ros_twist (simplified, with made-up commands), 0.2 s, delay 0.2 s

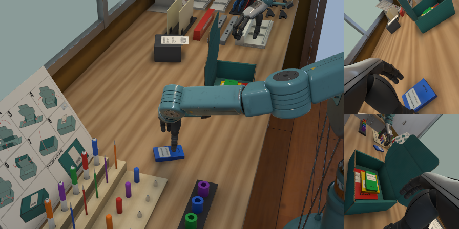R 469 -278 160, 13 16 -98, 62 76 20, 73, tips 15 3 124, 21 91 125, 4 91 125. L 587 324 79, 2 -3 -100, -48 87 -3, 78, tips 15 -1 125, 21 -93 126, 4 -93 125. Base. Camera 274 1372 879, 24 -80 -55, -96 -29 1

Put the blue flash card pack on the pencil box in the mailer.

right_twist: {linear: {x: 0.000, y: 0.000, z: 0.000}, angular: {x: 0.00, y: 0.00, z: 0.00}}
right_gripper: {position: 0.073}
right_thumb: {thumb_x: 0.000, thumb_y: 0.000, thumb_z: 0.000}
right_index: {index_x: 0.000, index_y: 0.000, index_z: 0.000}
right_middle: {middle_x: 0.000, middle_y: 0.000, middle_z: 0.000}
left_twist: {linear: {x: 0.017, y: -0.022, z: -0.090}, angular: {x: 0.00, y: 0.00, z: -0.07}}
left_gripper: {position: 0.078}
left_thumb: {thumb_x: 0.000, thumb_y: 0.000, thumb_z: 0.000}
left_index: {index_x: 0.000, index_y: 0.000, index_z: 0.000}
left_middle: {middle_x: 0.000, middle_y: 0.000, middle_z: 0.000}
cmd_vel: {linear: {x: 0.000, y: 0.000}, angular: {z: 0.00}}
